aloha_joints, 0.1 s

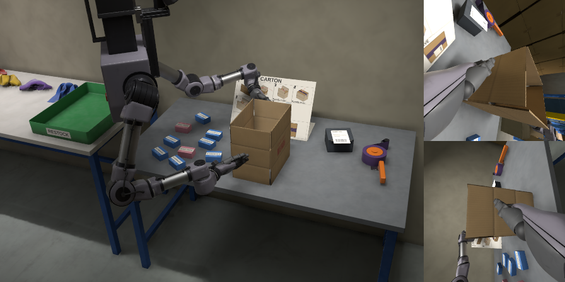R joints -30 25 125 105 -35 42, 350 -134 994, 17 93 32, 88 0 -47, 28, tips 55 104 74, 30 140 101, 5 154 102, -20 144 97, -44 120 88. L joints 42 12 55 77 -101 31, 572 148 998, -56 -83 -6, -70 43 57, 30, tips 55 -104 74, 30 -143 97, 5 -153 102, -20 -145 97, -44 -122 85. Torso joints 510. Base. Camera 36 -1691 2043, 14 83 -54, 98 -20 -7
[0.735, 0.206, 0.964, 1.336, -1.759, 0.544, 0.31, 0.055, -0.104, 0.074, 0.030, -0.143, 0.097, 0.005, -0.153, 0.102, -0.020, -0.145, 0.097, -0.044, -0.122, 0.085, -0.521, 0.434, 2.181, 1.828, -0.602, 0.726, 0.29, 0.055, 0.104, 0.074, 0.030, 0.140, 0.101, 0.005, 0.154, 0.102, -0.020, 0.144, 0.097, -0.044, 0.120, 0.088, 0.510, 0.000, 0.000, 0.000]

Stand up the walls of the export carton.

[0.735, 0.207, 0.964, 1.339, -1.756, 0.544, 0.31, 0.055, -0.104, 0.074, 0.031, -0.144, 0.096, 0.005, -0.153, 0.102, -0.020, -0.145, 0.097, -0.044, -0.122, 0.085, -0.521, 0.434, 2.184, 1.822, -0.601, 0.733, 0.29, 0.055, 0.104, 0.074, 0.030, 0.143, 0.097, 0.005, 0.154, 0.102, -0.020, 0.144, 0.098, -0.045, 0.122, 0.086, 0.510, 0.000, 0.000, 0.000]
